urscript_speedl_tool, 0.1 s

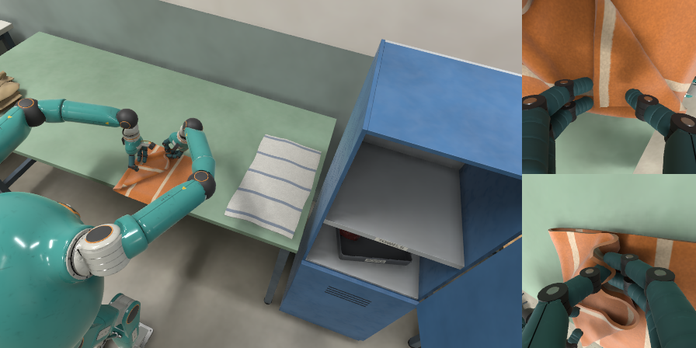R -297 1077 934, -51 84 18, 80 54 -28, 0, tips 0 -6 145, 12 2 147, -12 5 146. L -403 1063 851, -2 100 -5, -17 -5 -98, 34, tips 0 26 145, 12 -25 146, -12 -25 146. Base. Camera 1911, 7 79 62, 100 -9 0

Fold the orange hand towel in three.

speedl(in_tool([0.000, 0.000, 0.000, 0.00, 0.00, 0.00]), a=5) # right
rq_move(255) # right
set_thumb([0.000, 0.000, 0.000]) # right
set_index([0.000, 0.000, 0.000]) # right
set_middle([0.000, 0.000, 0.000]) # right
speedl(in_tool([0.005, -0.010, 0.038, -0.02, 0.01, -0.05]), a=5) # left
rq_move(186) # left
set_thumb([0.000, 0.000, 0.000]) # left
set_index([0.000, 0.000, 0.000]) # left
set_middle([0.000, 0.000, 0.000]) # left
set_base([0.000, 0.000, 0.00])
